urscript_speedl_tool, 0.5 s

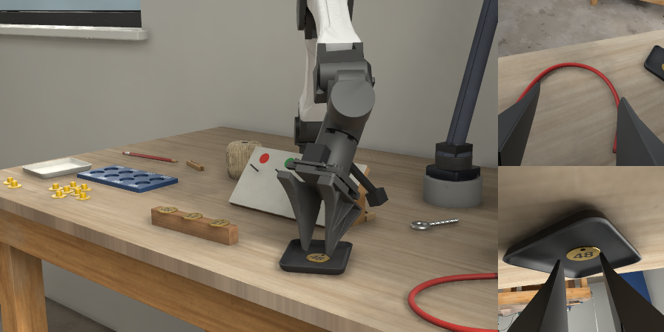R 90 341 960, -36 80 -48, 80 0 -60, 36. L 315 245 796, -85 48 -22, -28 -5 96, 75. Camera 361, 0 23 97, 100 2 0

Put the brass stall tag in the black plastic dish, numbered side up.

speedl(in_tool([-0.060, 0.003, -0.125, -0.01, 0.00, 0.01]), a=5) # right
rq_move(100) # right
speedl(in_tool([0.000, 0.000, 0.000, 0.00, 0.00, 0.00]), a=5) # left
rq_move(0) # left
